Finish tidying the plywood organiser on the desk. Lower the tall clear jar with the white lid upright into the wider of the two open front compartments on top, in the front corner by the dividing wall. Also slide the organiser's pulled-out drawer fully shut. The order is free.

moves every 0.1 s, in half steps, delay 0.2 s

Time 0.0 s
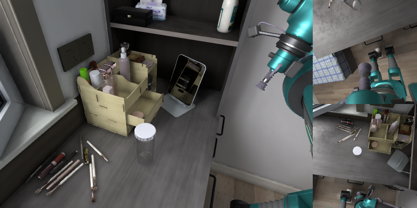C538 R568560346466594491546525586040e611513415

hold
R503498516500496502500
R509494541500488508500
R513490567499480515500
R517492584500474518500
R516498589500472520500
R513506585501470522500
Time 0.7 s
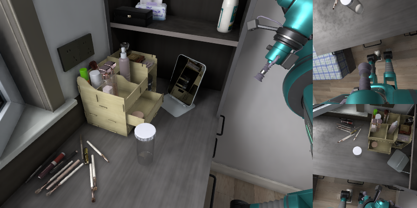C538 R570559357460591487534528590040e619522423

R509516578501472524500
R505526569502474526500
R501538559500474527500
R498548554500476527500
R494556546500478529500e563608459
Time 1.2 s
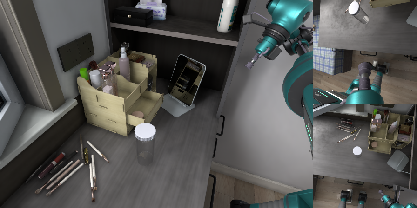C538 R572563378445579473501533594040e640558432

R488566538501478531500
R481580527503482532500
R473590516503488534500
R464594504503494534500
R457596491505502534500
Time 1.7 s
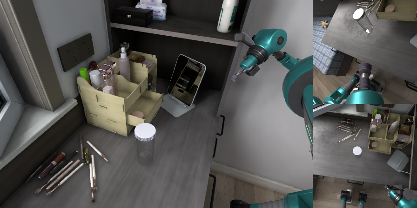C538 R568582389431561461474529592040e657588420

R450590476507508531500
R443582465508512529500
R436572459510516526500
R428562454510518526500e456574459
R420550452512516528500e440590442
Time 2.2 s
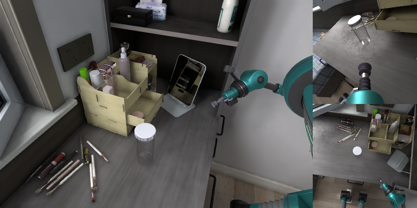C538 R555606383414540468472516595040e661607405

R413540452514512528500e428588434
R408530455514508528500
R404522456514504528500
R405516458514502528500
R408512463514498526500
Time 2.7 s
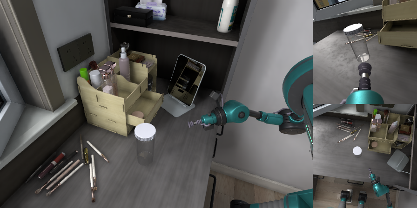C538 R532618370403519481481498598040e645628390

R422508472513496522500
R443506484510498516500
R468504493506498509500
hold
R498500502500500500500
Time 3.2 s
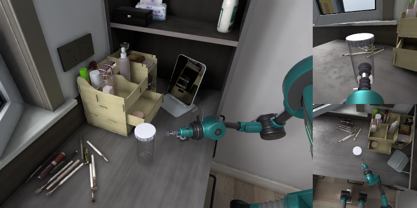C538 R512621361402501481481484597040e624634387

hold
R500500500500500500460
R492500493
R482502485
R478502482
R475500489
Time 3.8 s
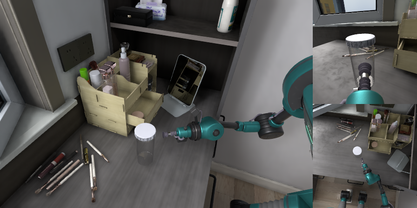C538 R510621360402500481481483597040e622634388

R478500495
R485502497
R487500499
R487500499
R491500498
